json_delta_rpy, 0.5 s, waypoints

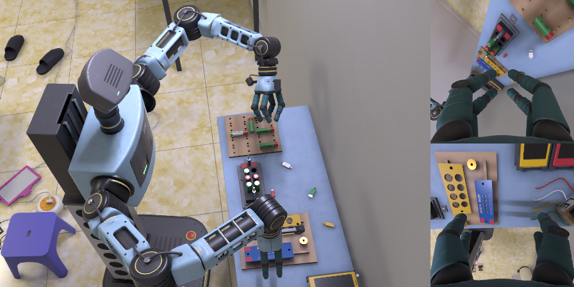R 502 -247 154, 0 0 -100, 19 -98 0, 112, tips 19 -66 131, 19 66 131, -19 66 131, -19 -66 131. L 480 188 206, 4 -66 -75, 64 59 -49, 17, tips 19 17 131, 19 -17 131, -19 -16 131, -19 16 131. Base. Camera 531 -813 1411, -14 59 -80, 99 11 -9

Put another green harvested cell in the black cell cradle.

{"right": {"position": {"x": 0.2, "y": -0.4, "z": 0.2}, "thumb": {"thumb_x": 0.0, "thumb_y": 0.1, "thumb_z": 0.0}, "index": {"index_x": 0.0, "index_y": -0.1, "index_z": 0.0}, "middle": {"middle_x": 0.0, "middle_y": -0.1, "middle_z": 0.0}, "ring": {"ring_x": 0.0, "ring_y": 0.1, "ring_z": 0.0}}, "left": {"position": {"x": 15.9, "y": 84.9, "z": -86.2}, "rotation": {"roll": 28.6, "pitch": 8.9, "yaw": 32.3}, "grip": 0.14, "thumb": {"thumb_x": 0.0, "thumb_y": -0.1, "thumb_z": 0.0}, "index": {"index_x": 0.0, "index_y": 0.5, "index_z": -0.1}, "middle": {"middle_x": 0.0, "middle_y": 0.4, "middle_z": 0.4}, "ring": {"ring_x": 0.0, "ring_y": 0.1, "ring_z": 0.0}}, "base": {"forward": -0.3, "left": 0.4, "turn_left": 0.0}}
